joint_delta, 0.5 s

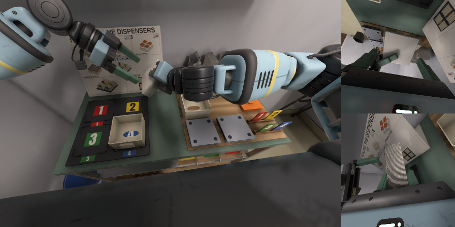R joints 117 33 -92 124 -151 64 129, 543 -9 1034, 77 44 -46, 0 -72 -69, 38. L joints 116 37 -75 89 116 -69 140, 552 62 1069, 0 -70 -71, 100 -1 1, 110. Torso joints 407. Base. Head -8 55. Camera 185 -10 1302, 57 -8 -82, -14 -99 0

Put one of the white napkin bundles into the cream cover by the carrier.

R494497504506490504515497 L502495500497499500503500 B500500500
